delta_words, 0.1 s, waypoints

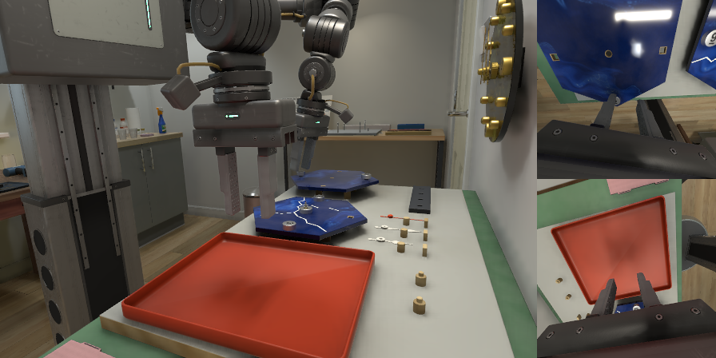R -29 118 383, 1 100 0, -91 0 42, 37. L 69 148 784, -20 98 8, -65 -7 -76, 36. Base. Camera 234, -1 22 97, 100 5 0

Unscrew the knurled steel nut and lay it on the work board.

R right 1 near 1 ccw 1 L left 1 near 30 tipnear 4 cw 20 B500500500
